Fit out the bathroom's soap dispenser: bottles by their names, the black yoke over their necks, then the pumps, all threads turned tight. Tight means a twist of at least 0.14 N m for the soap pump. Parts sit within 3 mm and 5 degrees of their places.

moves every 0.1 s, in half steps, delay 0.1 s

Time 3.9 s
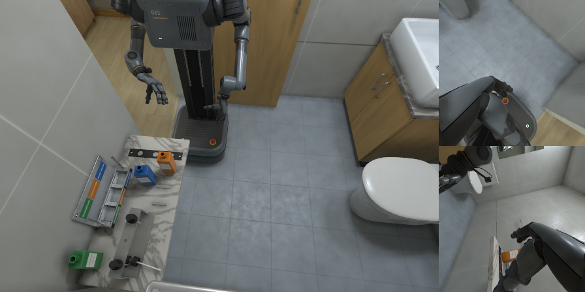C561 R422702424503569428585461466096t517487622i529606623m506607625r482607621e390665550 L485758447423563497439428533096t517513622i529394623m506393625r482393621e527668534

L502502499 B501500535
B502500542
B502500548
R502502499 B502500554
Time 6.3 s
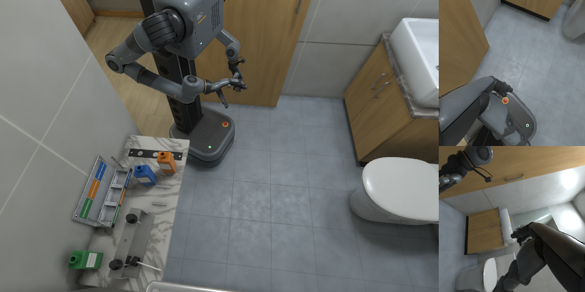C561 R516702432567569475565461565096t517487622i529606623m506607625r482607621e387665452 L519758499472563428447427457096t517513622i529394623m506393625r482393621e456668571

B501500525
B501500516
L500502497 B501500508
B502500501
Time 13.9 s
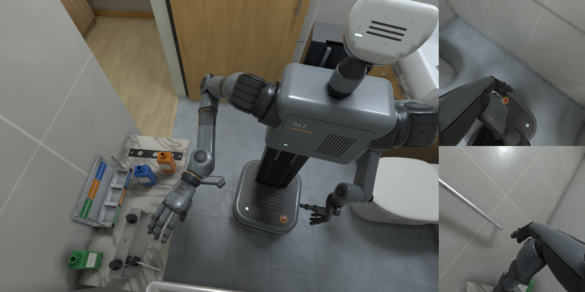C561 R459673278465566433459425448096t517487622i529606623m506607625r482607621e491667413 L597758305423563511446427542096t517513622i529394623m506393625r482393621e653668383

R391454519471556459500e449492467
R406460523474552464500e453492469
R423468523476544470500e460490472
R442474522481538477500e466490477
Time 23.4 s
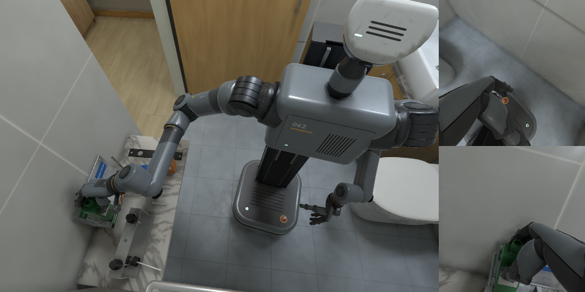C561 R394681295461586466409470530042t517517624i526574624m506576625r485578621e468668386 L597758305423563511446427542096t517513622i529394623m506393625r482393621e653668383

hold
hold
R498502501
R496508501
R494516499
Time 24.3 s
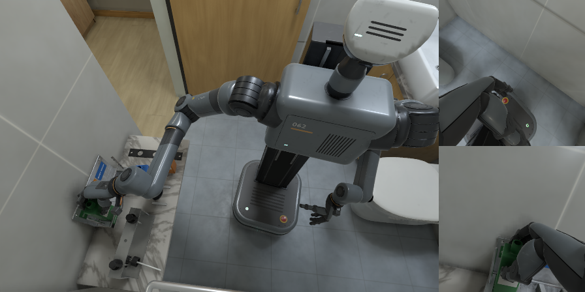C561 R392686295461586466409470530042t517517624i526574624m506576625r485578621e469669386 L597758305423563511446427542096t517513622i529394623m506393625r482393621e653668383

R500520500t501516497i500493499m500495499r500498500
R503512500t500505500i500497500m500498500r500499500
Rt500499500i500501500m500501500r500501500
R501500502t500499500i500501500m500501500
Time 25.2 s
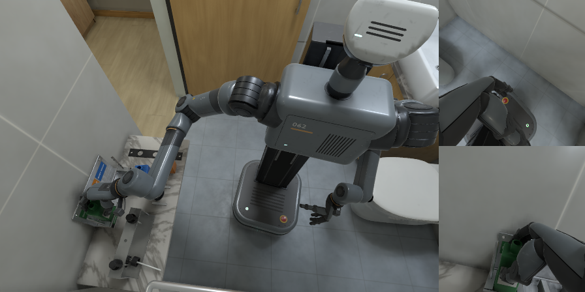C561 R392690295461586466409470530048t517514624i526578625m506579625r484581621e469669387 L597758305423563511446427542096t517513622i529394623m506393625r482393621e653668384

Rm500500499r500499500
Rr500499500
Rr500499500
hold
Rm500500501
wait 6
R500494500
R500482500
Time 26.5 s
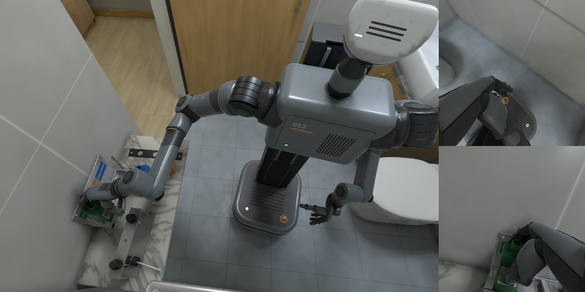C561 R392690295461586466409470530054t517511624i527582625m506582625r484582621e469669387 L597758305423563511446427542096t517513622i529394623m506393625r482393621e653668384

R502466499
R504458499
R503462500e489486498
R503474500
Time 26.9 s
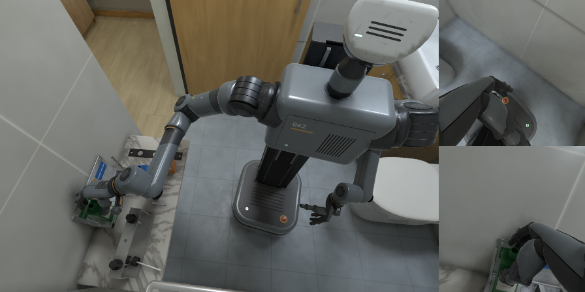C561 R393684295461586466409470530054t517511624i527582625m506582625r484582621e468668386 L597758305423563511446427542096t517513622i529394623m506393625r482393621e653668384

R509486506503492500500
R521490512503484500500m500501500
R541486522503470500500
R558482532504458502500t500499500i500501500m500502500r500501500
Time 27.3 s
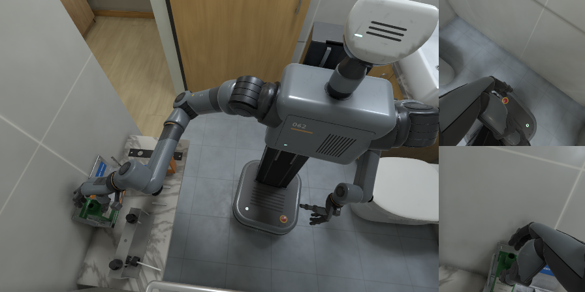C561 R394679296462586466408470526055t517511624i527582625m506582625r484582621e468666390 L597758305423563511446427542096t517513622i529394623m506393625r482393621e653668383

R570482546507446503500e553460607
R576486558508438501500t500498500i500502500r500502500e568444619
R577494566507436500500
R572500569506436501500i500502500m500501500e586430599
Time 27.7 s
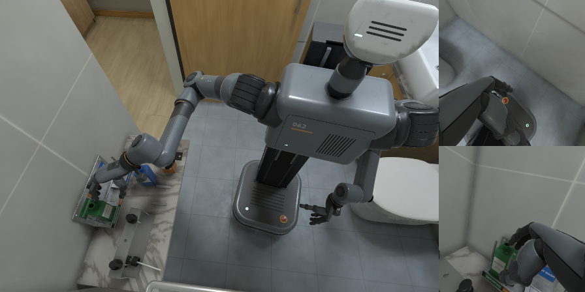C561 R410675305477588458406469486057t517510624i527583625m506584625r484583621e479658411 L597758305423563511446427542096t517513622i529394623m506393625r482393621e653668383

R564502565506442501500r500501500e578430577
R555504559506450501500e564428558
R550506555506452501500t500499500i500501500m500501500r500501500e560456538
R549508554506454501500r500501500e557494521
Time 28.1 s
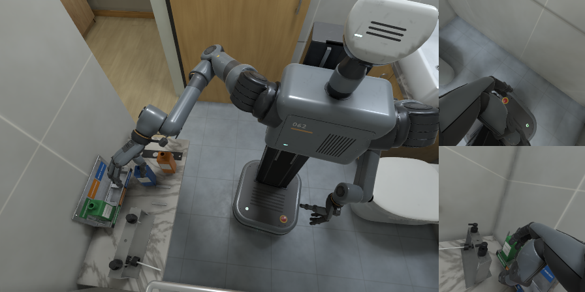C561 R425675319496590456421471447059t517509624i527585625m506584625r484585621e496643428 L597758305423563511446427542096t517513622i529394623m506393625r482393621e653668384

R551508554504452499500e554516510
R553512560506448498500t500498500i500501500m500501500r500501500e548540498
R553516568507440500500e537564483
R546524568507438500500i500501500m500502500r500501500e519574472
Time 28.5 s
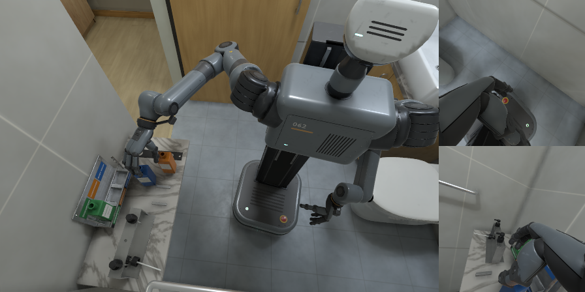C561 R435676329508591460440472425060t517508624i527585625m506585625r484585621e508646431 L597758305423563511446427542096t517513622i529394623m506393625r482393621e653668384

R532530561506444498500r500501500e501566467
R517528547506458498500e489550471
R508524531503472498500e486534478
R503518518503484498500e488522484
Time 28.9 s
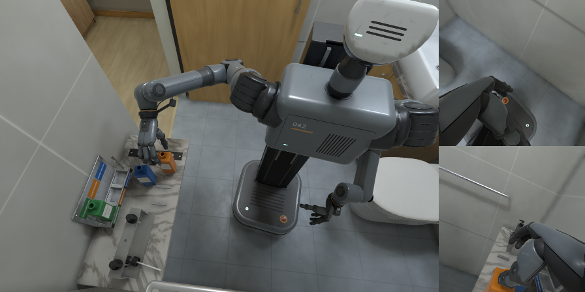C561 R444680343522593470476476406063t516507624i527586625m506587625r484586621e511660425 L597758305423563511446427542096t517513622i529394623m506393625r482393621e653668384

R500510507502492499500e492518486
Re497514490
R500504500
hold
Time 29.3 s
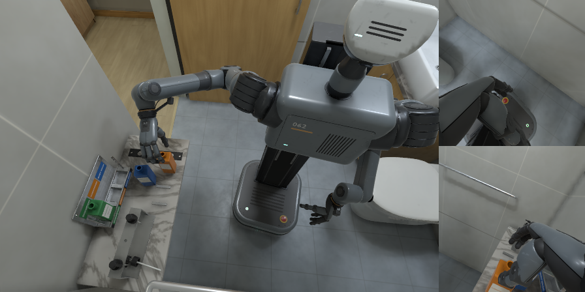C561 R445683347526593474486477404063t516507624i527586625m506587625r484587621e509664422 L597758305423563511446427542096t517513622i529394623m506393625r482393621e653668384

hold
hold
R498512501502500499500m500499500
R500522503502502499500t500502500i500499500m500498500r500499500
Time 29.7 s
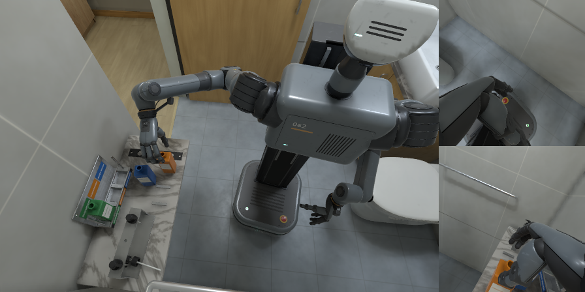C561 R445683347526593474486477404063t516507624i527586625m506587625r484587621e510664422 L597758305423563511446427542096t517513622i529394623m506393625r482393621e653668384

R498534504500502497500t500503500i500498500m500499500
R500544503500502497500t500501500i500499500m500499500
R500546503t500502500i500498500m500498500r500499500
R501542502i500497500m500497500r500497500
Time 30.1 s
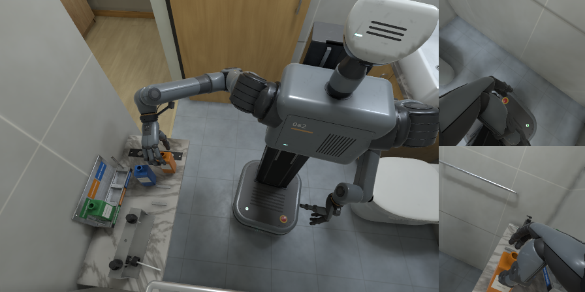C561 R444691348527593475484478404060t517509624i527585625m506586625r484586621e511665421 L597758305423563511446427542096t517513622i529394623m506393625r482393621e653668384

R500532500t500507500i499492500m500492500r501492500
R500522500t500511500i499488500m500488500r501488500
R500510500t500511500i499489500m500488500r501488500
Rt500509500i500495500m500494500r500495500
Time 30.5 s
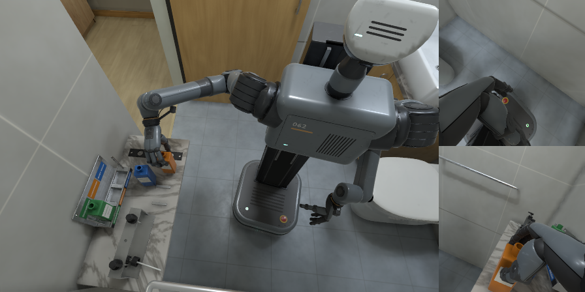C561 R444696348527593475484478404043t517516624i526575625m506576625r485576621e512667420 L597758305423563511446427542096t517513622i529394623m506393625r482393621e653668384

R500504500t500503499i500498499m500500499r500499500
Rt501512498i500495499m500498499r500498499
Rt502519496i499490498m500495498r500497499
Rt502520496i499489498m500494498
Rt501521495i499487497m500492498
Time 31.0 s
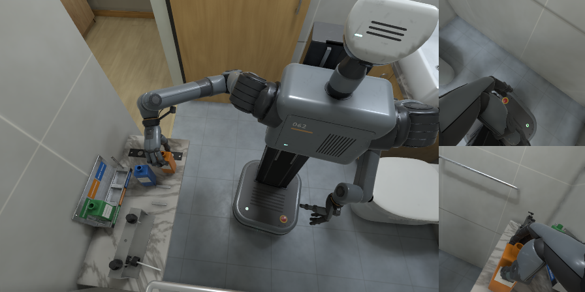C561 R444696348527593475484478404040t517518624i526574625m506574625r485575621e512667420 L597758305423563511446427542096t517513622i529394623m506393625r482393621e653668384

hold
R502502499i499487498
R503498498499502498500
R505490489498504497500
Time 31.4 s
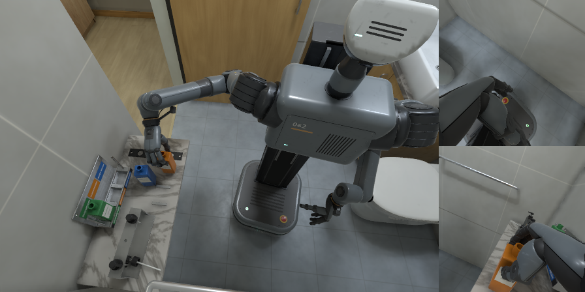C561 R444696348527593475484478404039t516518623i526573624m506574624r485575621e512667420 L597758305423563511446427542096t517513622i529394623m506393625r482393621e653668384

R505476462497512492500
R503466432499522491500
R491472408503532493500
R473482401505540494500
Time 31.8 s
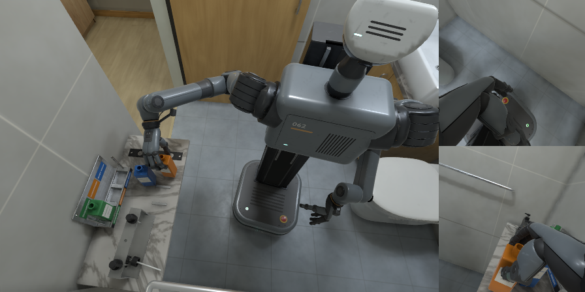C561 R445693342529591472477478405039t516517623i526573625m506573624r485574621e511668419 L597758305423563511446427542096t517513622i529394623m506393625r482393621e653668384

R457488405506550491500
R447488415505560489500
R438482431502566489500t503522496
R433476447501570494500e471538449
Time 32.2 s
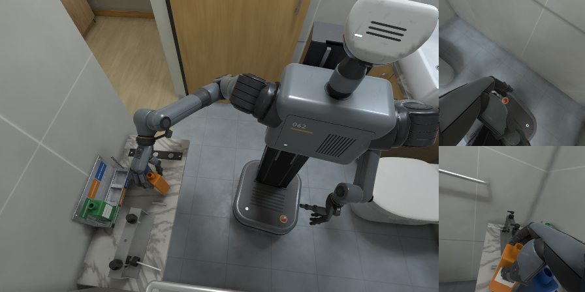C561 R437689320524591466442486420039t516517623i526573625m506573624r485574621e503671415 L597758305423563511446427542096t517513622i529394623m506393625r482393621e653668384

R426470465500570503500
R417466481503570510500
R410468495506568515500
R410474505507568517500
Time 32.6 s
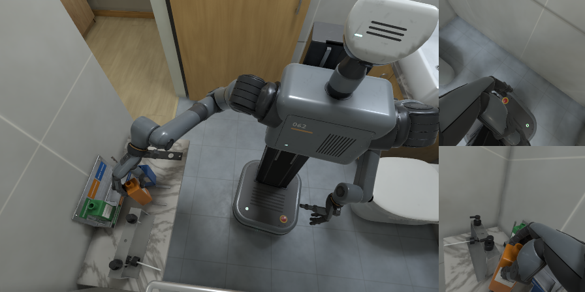C561 R423684311508591459413487453039t516517624i526573625m506573624r485574621e496679403 L597758305423563511446427542096t517513622i529394623m506393625r482393621e653668384

R411486507509566513500
R416494506511564509500
R438502503509550506500
R461506501506532501500
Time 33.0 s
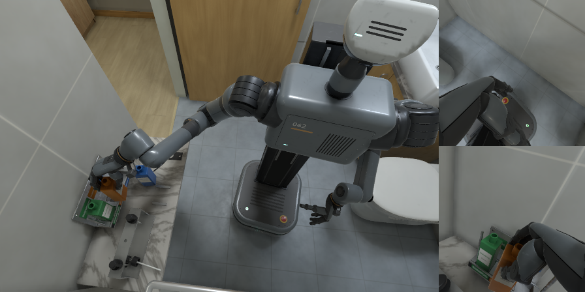C561 R401680312479593470402479503039t516517624i526573625m506573624r485574621e487683388 L597758305423563511446427542096t517513622i529394623m506393625r482393621e653668384

R481506501503518498500
hold
R498500501501502502500
hold
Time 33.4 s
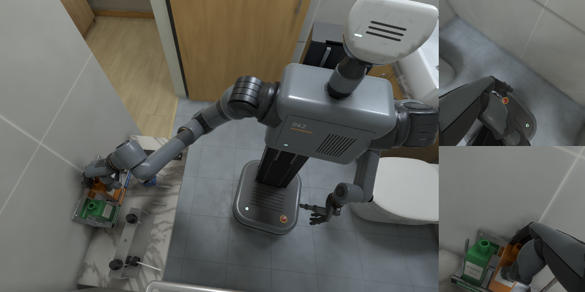C561 R395680313474594476404478518039t517517624i526573625m506573624r485574621e483683382 L597758305423563511446427542096t517513622i529394623m506393625r482393621e653668384

hold
hold
R498502501500498500500
R496506501499496498500
R494514499
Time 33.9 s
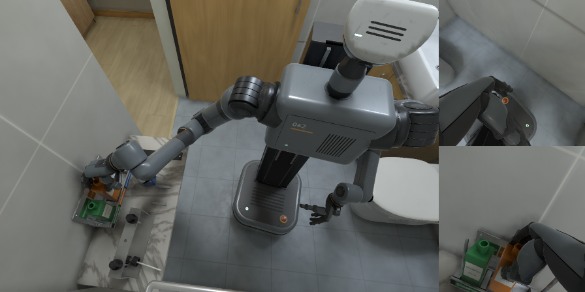C561 R395681313474593476404478518039t517517624i526573625m506573624r485574621e483683382 L597758305423563511446427542096t517513622i529394623m506393625r482393621e653668383

R496522501500498497500
R498528501499498498500
R500528500e507502510
R500524500500500500500
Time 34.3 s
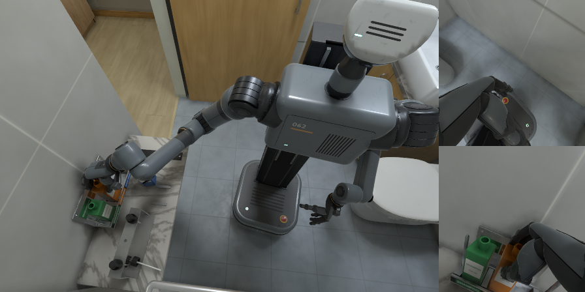C561 R393685313476594475403479516039t517517624i526573625m506573624r485574621e484684382 L597758305423563511446427542096t517513622i529394623m506393625r482393621e653668383

R500520500t502517497i500492498m500496499r500499500
Rt501506500i500497500m500498500
R503504500t500499500i500501500m500501500r500501500
Rt500499500i500501500m500501500r500501500
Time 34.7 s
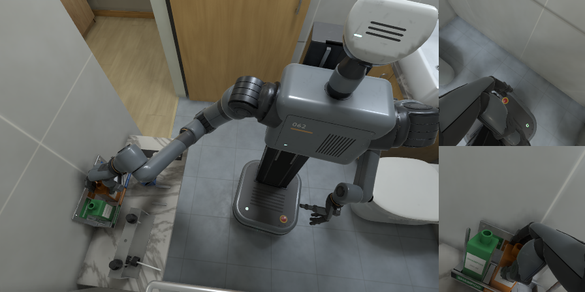C561 R393689313476594475403479516039t517517624i526573625m506573625r485574621e485684383 L597758305423563511446427542096t517513622i529394623m506393625r482393621e653668384

Rt500499500i500502500m500502500r500502500
Rt500498500i500502500m500502500r500503500
Rt500495500i501506500m500506500r499506500
Ri501507500m500506500r499506500
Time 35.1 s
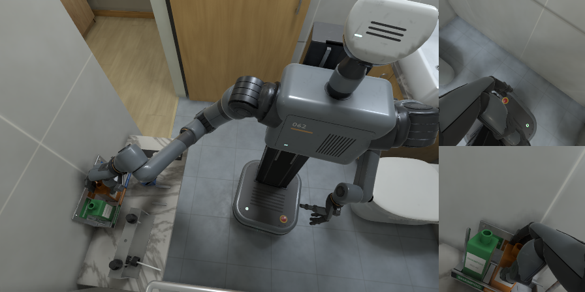C561 R394689313476594475403479516045t517514624i526576625m506576625r485577621e486684383 L597758305423563511446427542096t517513622i529394623m506393625r482393621e653668384

R500502500t500498500i500505500
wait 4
Rm500501500
hold
Rm500502500
Rm500502499
R500500500
R500492500
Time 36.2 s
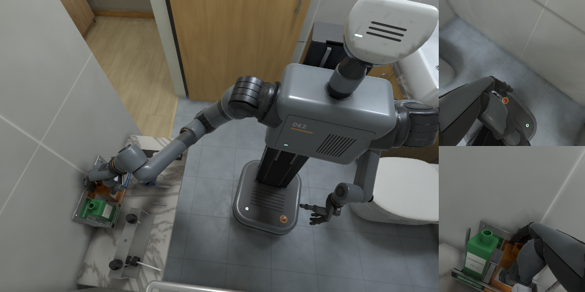C561 R394689313476594475403479516054t517511624i527582625m506581624r484582621e486684383 L597758305423563511446427542096t517513622i529394623m506393625r482393621e653668384

R500482500m500502500
R500468500
R502458499
R502462499m500499501
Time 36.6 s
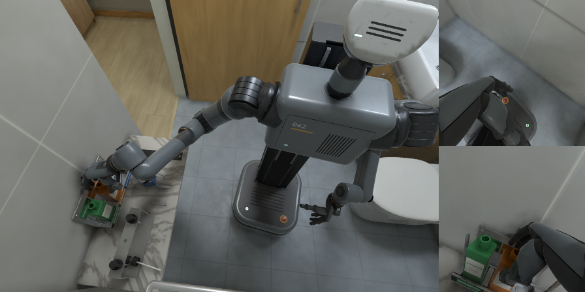C561 R394683313476594474403479516055t517511624i527582625m506583624r484582621e484684383 L597758305423563511446427542096t517513622i529394623m506393625r482393621e653668384

R503474500500498500500
R505484504500492500500
R510490507500484500500m500501500
R519490516500472500500m500501500
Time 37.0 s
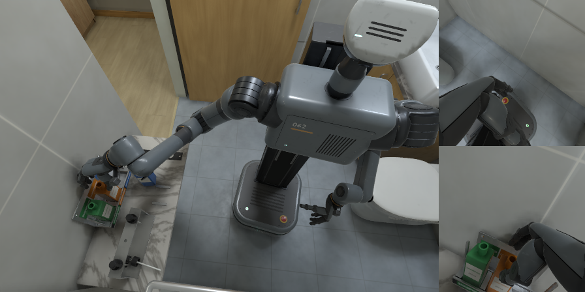C561 R395678313477594473403479512055t517511624i527582625m506582625r484582621e482683382 L597758305423563511446427542096t517513622i529394623m506393625r482393621e653668384

R526484523500458500500t500499500i500501500r500501500e518484559
R533478528501446502500
R537474530500438503500t500498500i500502500m500501500r500502500
R539476531498434501500t500499500
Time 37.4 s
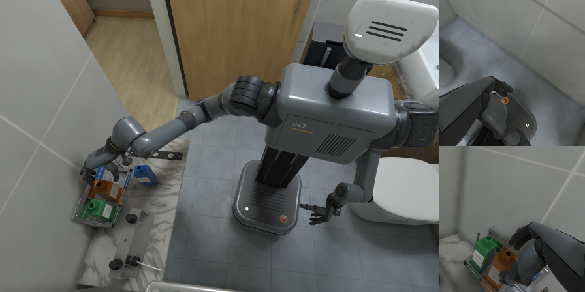C561 R400675317485594469403479485056t517510624i527583625m506583625r484583621e485679393 L597758305423563511446427542096t517513622i529394623m506393625r482393621e653668384

R539482531500434500500t500499500m500502500
R537494530500436500500i500501500r500501500
R535508529500434500500t500498500i500501500r500501500
R533522525498434501500i500501500m500501500r500501500
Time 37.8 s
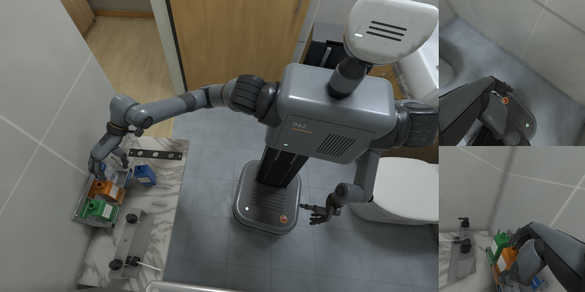C561 R409671323501594465422479441059t516509624i527584625m506585625r484584621e489673406 L597758305423563511446427542096t517513622i529394623m506393625r482393621e653668383

R531532527498434501500i500502500m500501500r500502500
R531538527500436500500m500501500
R533538525500436500500t500499500m500501500
R530536521500442500500m500501500
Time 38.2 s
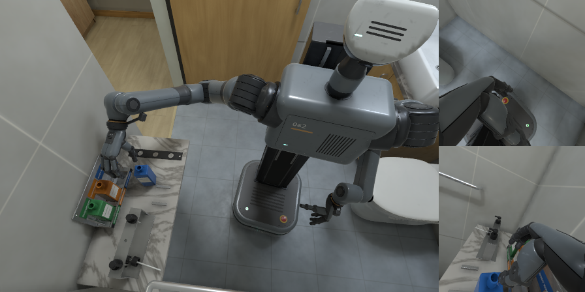C561 R418677330518594470464478410062t516508624i527586625m506586625r484586621e488669409 L597758305423563511446427542096t517513622i529394623m506393625r482393621e653668383

R526532519500450500500
R517522513502464499500
R510514507502480499500
R505508504502490499500
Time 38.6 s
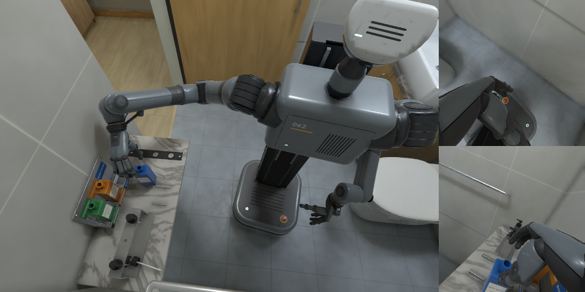C561 R422682333527593476493477403063t516507624i527586625m506586625r484587621e484668407 L597758305423563511446427542096t517513622i529394623m506393625r482393621e653668384

R502506503
R501504502500498500500
hold
hold
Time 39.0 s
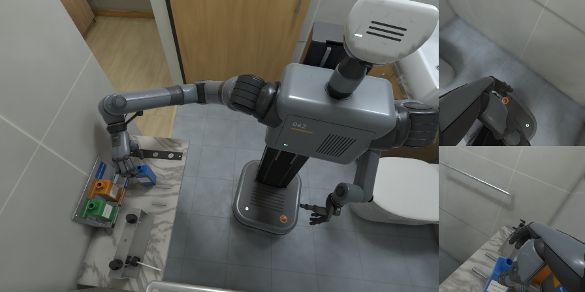C561 R423683334528593478498478403063t516507624i527586625m506586625r484587621e483668407 L597758305423563511446427542096t517513622i529394623m506393625r482393621e653668384

R500510497t501499500i500501500
R502520499t501503500i500499500m500499500r500499500
R500534500500498500500t500501500
R500544500t500503500
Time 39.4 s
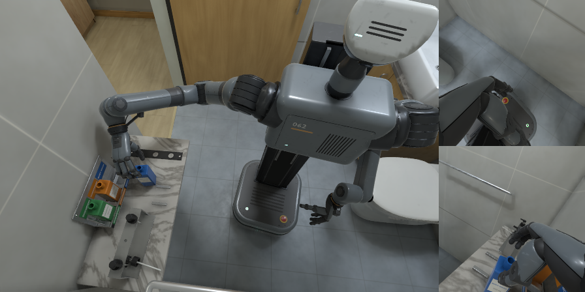C561 R424686334528593478498478403061t517508624i527586625m506586625r484586621e484668406 L597758305423563511446427542096t517513622i529394623m506393625r482393621e653668384

R500546500500498497500t500508500i500495500m500497500
R500542500t500501500i500499500m500499500r500497500
R500532500t500507499i500495499m500496499r501493500
R500522500t500502500i500496500m500495500r500496500
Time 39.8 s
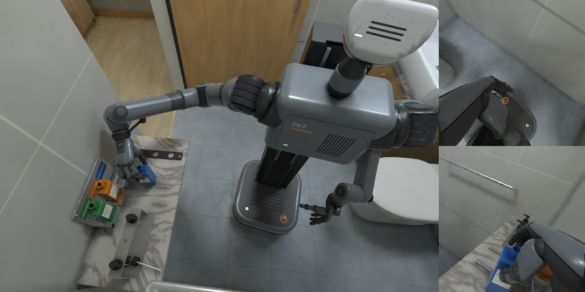C561 R424695334530593479499478402055t517512624i527583625m506584625r484584621e485670405 L597758305423563511446427542096t517513622i529394623m506393625r482393621e653668384

Rt500507500i499491500m500490500r501492500
R500504500r501493500
Rt500508499m500499500
Rt501516497i500494499m500499499r500498500
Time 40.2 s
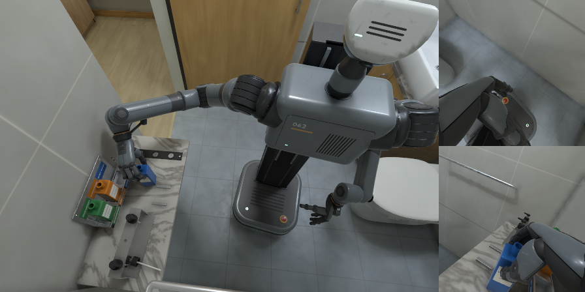C561 R424696334530593479499478402043t517517624i526576625m506576625r485576621e485671405 L597758305423563511446427542096t517513622i529394623m506393625r482393621e653668384

Rt501522495i499491498m500497498r500498500
Rt501520496r500497499
Rt501521496i499487498m500493499
hold
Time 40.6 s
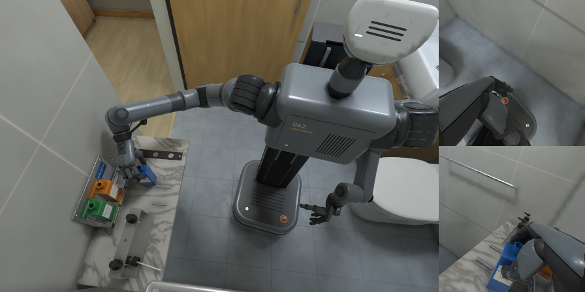C561 R424696334530593479499478402040t517520623i526576625m506577624r485576621e485671405 L597758305423563511446427542096t517513622i529394623m506393625r482393621e653668384

hold
R500496500
R500490500
R497478500498508501500
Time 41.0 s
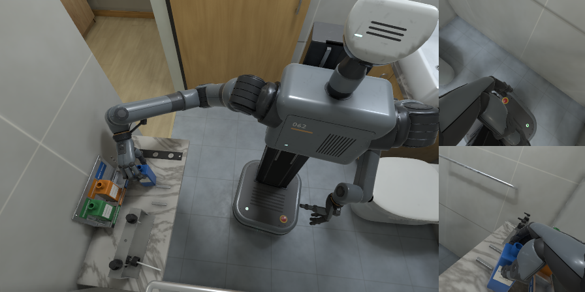C561 R424696334530593479499478402039t516519624i526575625m506575624r485576621e485671405 L597758305423563511446427542096t517513622i529394623m506393625r482393621e653668384

R496466498498518501500
R494458499500532500500
R490456497500544500500
R486458498501556502500
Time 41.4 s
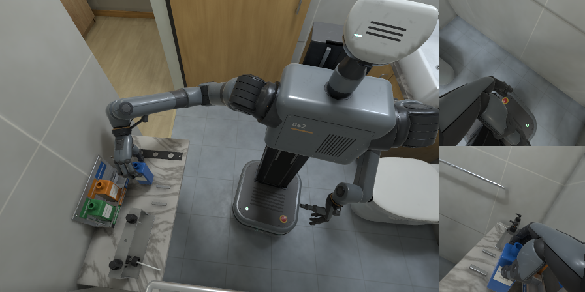C561 R422688333525593474482478404039t516519624i526575625m506575624r485576621e488671407 L597758305423563511446427542096t517513622i529394623m506393625r482393621e653668384

R483464497500562500500
R479468495500566500500
R477476495500566500500t503522495i499489498m500495499e534516500
R469486495500568500500e529524489
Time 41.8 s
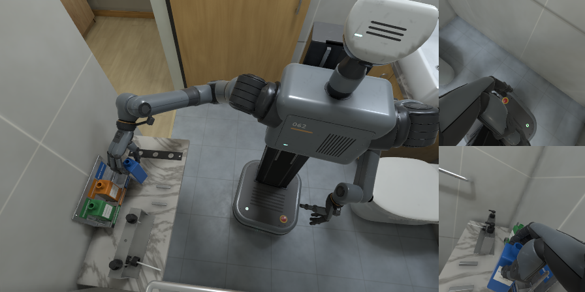C561 R418682332512594467446479419039t516519624i526575625m506575624r485576621e496672411 L597758305423563511446427542096t517513622i529394623m506393625r482393621e653668384

R465494496498566501500e518528477
R460498496500566503500e510534466
R460502496501566502500
R460504496500566500500
